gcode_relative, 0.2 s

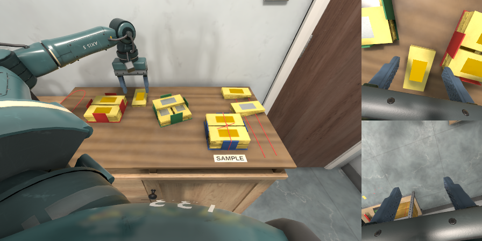R 252 -399 1039, 1 0 -100, 87 50 1, 76. L 418 491 936, -1 0 -100, -62 78 1, 76. Base. Head 35 45. Camera 96 47 1278, 58 41 -71, 57 -82 0

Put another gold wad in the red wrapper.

G4 P0
